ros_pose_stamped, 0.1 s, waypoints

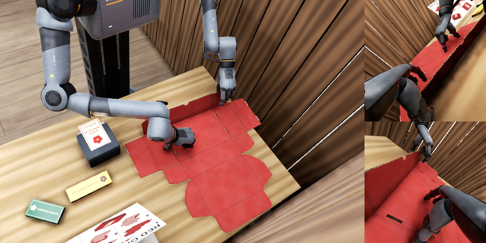R 529 3 14, 3 5 -100, 24 97 5, 73, tips 17 -18 119, 28 99 125, 6 44 75, -13 40 67. L 443 267 42, 18 -8 -98, -88 43 -19, 41, tips 17 -7 118, 27 -85 119, 6 -44 75, -13 -40 67. Base. Camera 891 -428 1055, -36 40 -84, 56 81 14
right_pose: {position: {x: 0.5291, y: 0.0033, z: 0.0137}, orientation: {x: 0.120, y: 0.992, z: 0.026, w: 0.010}}
right_gripper: {position: 0.0728}
right_thumb: {thumb_x: 0.0165, thumb_y: -0.0175, thumb_z: 0.1187}
right_index: {index_x: 0.0284, index_y: 0.0993, index_z: 0.1253}
right_middle: {middle_x: 0.0056, middle_y: 0.0441, middle_z: 0.0754}
right_ring: {ring_x: -0.0131, ring_y: 0.0398, ring_z: 0.0673}
left_pose: {position: {x: 0.4428, y: 0.2674, z: 0.0419}, orientation: {x: -0.526, y: 0.845, z: -0.081, w: 0.054}}
left_gripper: {position: 0.0411}
left_thumb: {thumb_x: 0.0165, thumb_y: -0.0069, thumb_z: 0.1181}
left_index: {index_x: 0.0272, index_y: -0.0853, index_z: 0.1189}
left_middle: {middle_x: 0.0056, middle_y: -0.0438, middle_z: 0.0747}
left_ring: {ring_x: -0.0131, ring_y: -0.0404, ring_z: 0.0666}
base: {forward: 0.0000, left: 0.0000, turn_left: 0.000}

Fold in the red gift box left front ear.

right_pose: {position: {x: 0.5251, y: -0.0026, z: -0.0094}, orientation: {x: 0.117, y: 0.993, z: 0.009, w: 0.003}}
right_gripper: {position: 0.0570}
right_thumb: {thumb_x: 0.0174, thumb_y: -0.0186, thumb_z: 0.1189}
right_index: {index_x: 0.0278, index_y: 0.0896, index_z: 0.1271}
right_middle: {middle_x: 0.0056, middle_y: 0.0441, middle_z: 0.0753}
right_ring: {ring_x: -0.0131, ring_y: 0.0397, ring_z: 0.0676}
left_pose: {position: {x: 0.4679, y: 0.2707, z: 0.0516}, orientation: {x: -0.528, y: 0.844, z: -0.083, w: 0.051}}
left_gripper: {position: 0.0408}
left_thumb: {thumb_x: 0.0166, thumb_y: -0.0068, thumb_z: 0.1181}
left_index: {index_x: 0.0268, index_y: -0.0852, index_z: 0.1190}
left_middle: {middle_x: 0.0056, middle_y: -0.0439, middle_z: 0.0746}
left_ring: {ring_x: -0.0131, ring_y: -0.0404, ring_z: 0.0667}
